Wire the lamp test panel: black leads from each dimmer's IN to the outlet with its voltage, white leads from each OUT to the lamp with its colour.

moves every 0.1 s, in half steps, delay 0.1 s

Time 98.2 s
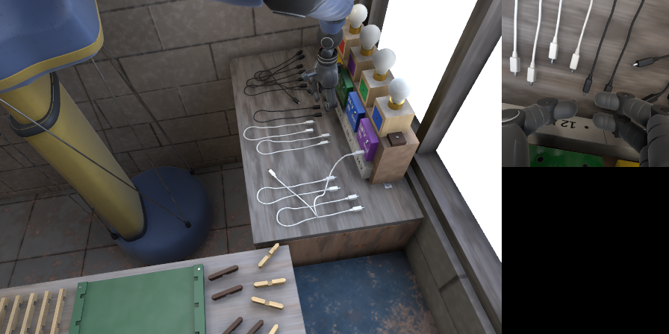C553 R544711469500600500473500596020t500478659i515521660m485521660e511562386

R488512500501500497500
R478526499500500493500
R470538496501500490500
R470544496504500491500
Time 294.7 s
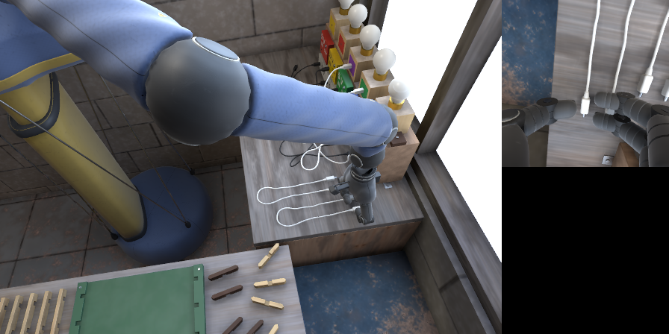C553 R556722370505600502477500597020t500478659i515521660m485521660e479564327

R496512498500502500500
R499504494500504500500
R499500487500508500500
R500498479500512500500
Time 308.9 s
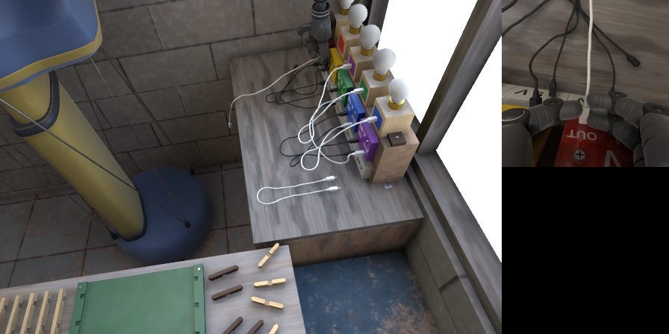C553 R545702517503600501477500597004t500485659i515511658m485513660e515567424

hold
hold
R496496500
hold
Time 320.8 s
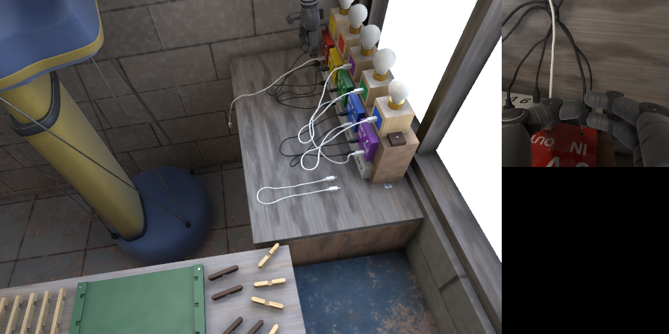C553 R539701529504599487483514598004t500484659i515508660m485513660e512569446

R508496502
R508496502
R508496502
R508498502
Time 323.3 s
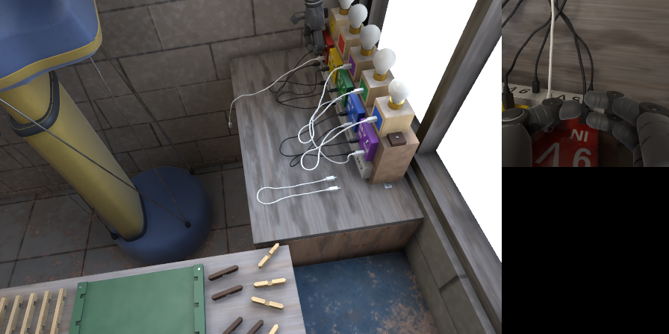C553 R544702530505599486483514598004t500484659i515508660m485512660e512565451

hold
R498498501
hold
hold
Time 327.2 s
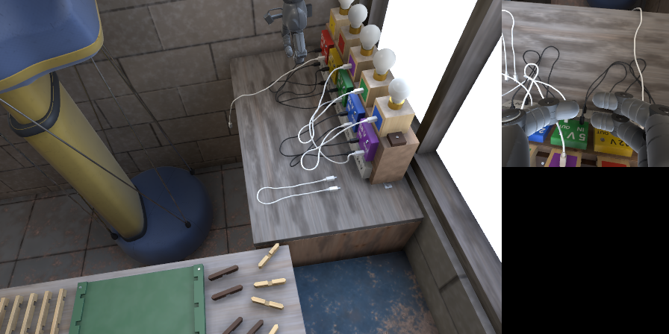C553 R520662464503600492483508598016t500480659i515518660m485518660e506533370

R506488379502500503500
R513492377e440506380
R515496378503500501500e435502387
R518496383503500501500
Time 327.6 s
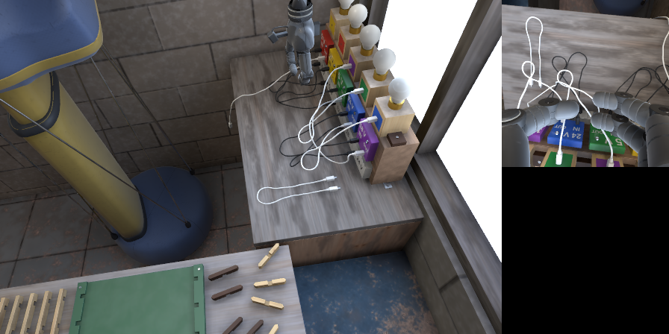C553 R522660438502600494483506598016t500480659i515518660m485518660e493533344

R520498382
R523504383501500502500
R525506387
R527512390502500499500
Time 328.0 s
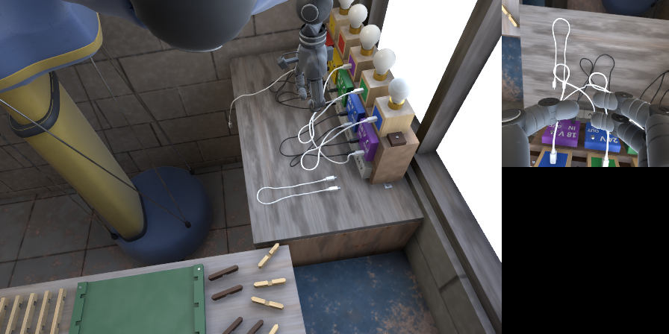C553 R527661416501600497482504598016t500480659i515518660m485518660e482535329

R531520390502500499500
R535534397
R540550410500500500500
R542568432502500499500
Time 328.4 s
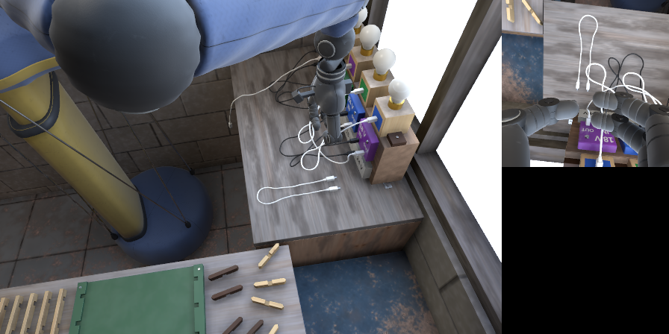C553 R535667390500600498482501598016t500480659i515518660m485518660e469541315

R537588456502500499500e516522512
R527602482e531526530
R517608509e543534542
R504608528501500497500e546540548
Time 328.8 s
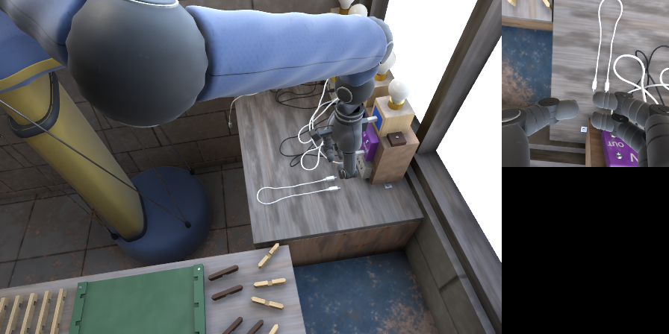C553 R542685381499600500482500598016t500480659i515518660m485518660e472545318

R499604538
R495586535
R493560527
R495532519
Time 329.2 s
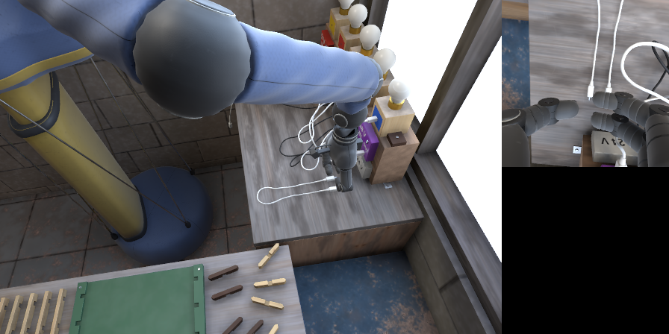C553 R543708387499600500482500598016t500480659i515518660m485518660e482555329

R494510510
hold
hold
hold
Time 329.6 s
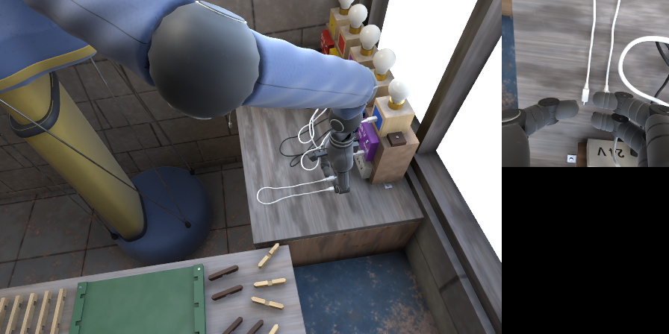C553 R542711389500600500482500598016t500480659i515518660m485518660e482555329

hold
R499508491t500498500i500502500m500502500
R499520478501500497500
R497532463502502492500
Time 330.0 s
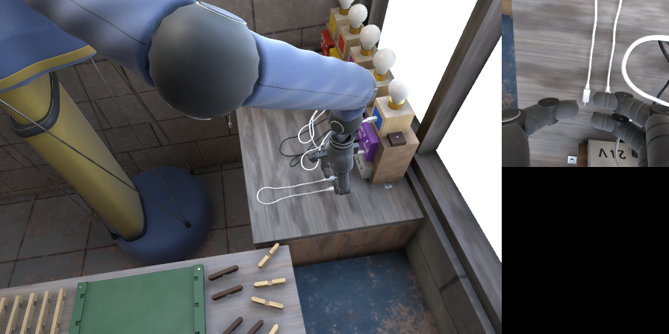C553 R542714387500600500482500598018t500479659i515520660m485520660e481557329

R496540456502502492500
R493536472500502493500e482532485
R493526500500502493500
R489516529
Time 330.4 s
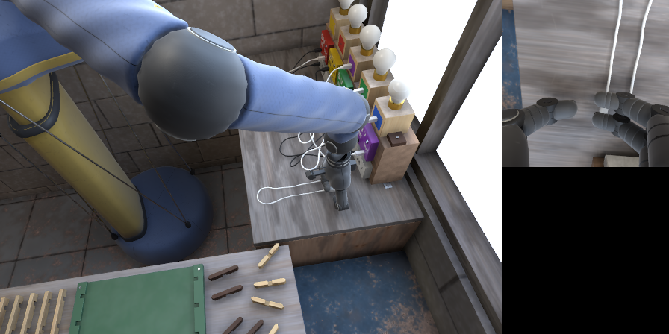C553 R542722381505600501484500599020t500478659i515520660m485520660e478562325

R491508549
R492506542
R494506517
R497504495500504500500
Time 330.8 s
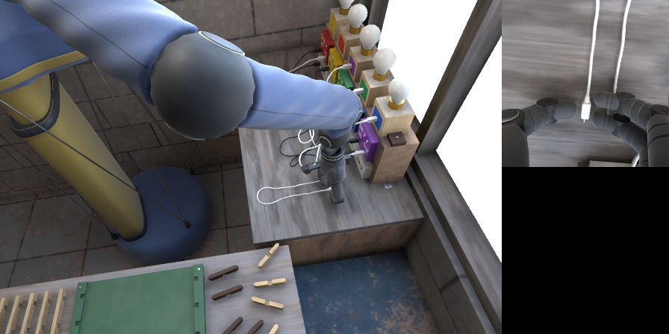C553 R541724388506600501484500599020t500478659i515520660m485520660e480564328

R498500485502510499500
R498498476500514500500
R498498473500514500500
R499498478500512500500
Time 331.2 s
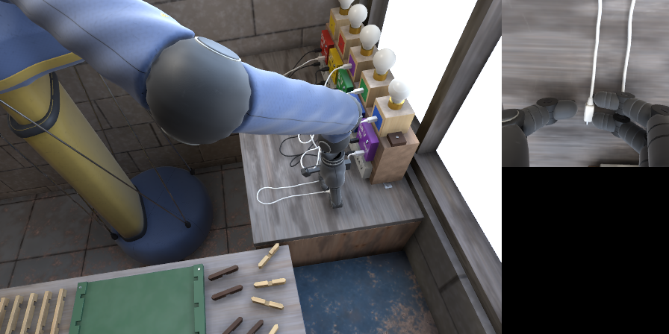C553 R541725385506600501491500600020t500478659i515520660m485520660e479564327

R499498482500510500500
R498500492
R497504499
R498506504
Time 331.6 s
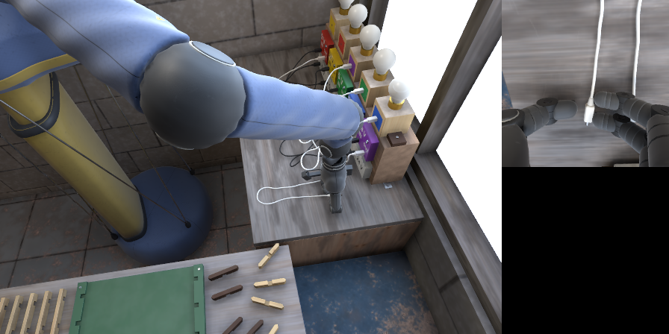C553 R541726382506600501497499600020t500478659i515520660m485520660e477564326

R499504505499502498500
hold
R497498502500500500500
Ri500502501
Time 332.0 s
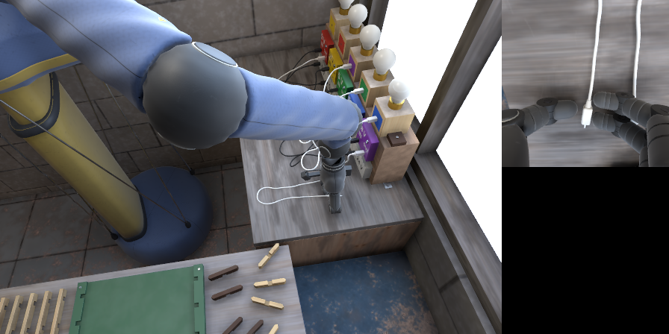C553 R541727382506600501498500600019t500478658i515519659m485520660e478565326

hold
Rt500505500i500497501m500496500
R499498503i500496501m500495500
R499498505m500495500
R499498505t500504500i500496501m500495500
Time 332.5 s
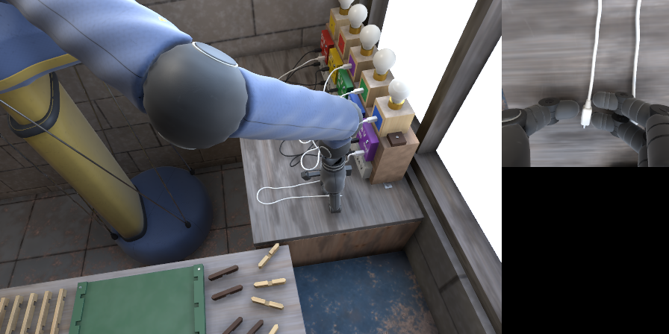C553 R541727383506600501497499600012t500482658i515517659m485517660e478565327

R500498504i500496501m500495500
R499498503t500498500i500496501m500498500
Ri500496501m500501500
Ri500495501
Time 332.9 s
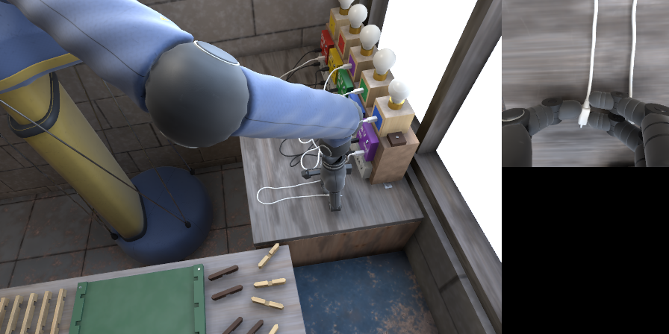C553 R541726383506600501497499600008t500482659i515513660m485514661e478565327

Ri500495500
Ri500495500
Rt500501500i500501500m500499499
Rt500508497i500496498m500494497
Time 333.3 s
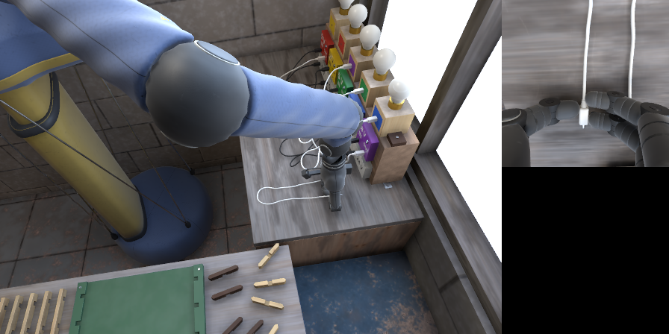C553 R541726383506600501497499600008t500481659i515508660m485515661e478565327

Rt500514493i500491495m500488494
Rt500518489i500486492m500485492
Rt500517490m500485492
R497496499
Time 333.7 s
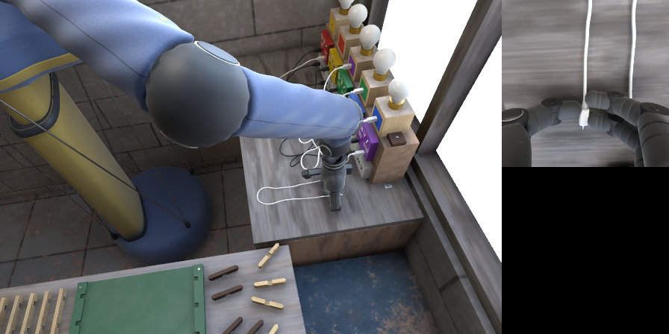C553 R541727383506600501497499600004t500484658i515508659m485513660e478565327

R497488499t500517489i500486492
R496476498e497488495
R495452496m500485492e493476488
R493428495
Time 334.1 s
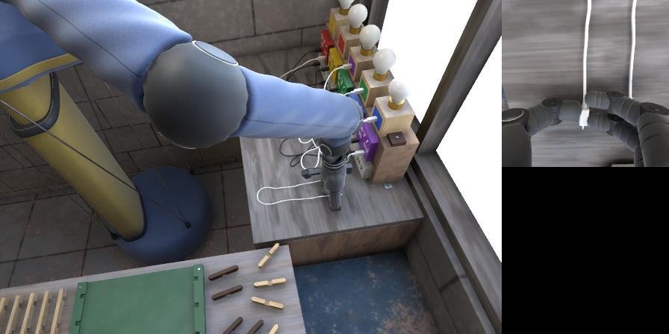C553 R541724382506600501498499600004t500484658i515508659m485513659e477562325

R490404494
R484392493
R480384493
R476382495e462460462
